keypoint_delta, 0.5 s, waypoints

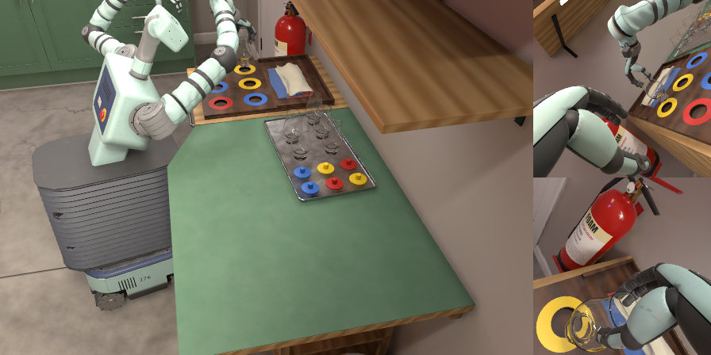R -95 792 1766, 0 100 -1, 84 0 55, 41, tips 13 12 104, 18 65 105, 3 66 105. L -394 721 1889, 41 91 -9, -88 42 20, 52, tips 13 -7 105, 18 -71 106, 4 -72 106. Base. Camera 943, 0 65 76, 100 0 0

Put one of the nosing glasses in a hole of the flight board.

R498518518513500509488499493t501515498i499492499m500494499 L500500500496502501504498499t500500500i500500500m500500500 B500500500
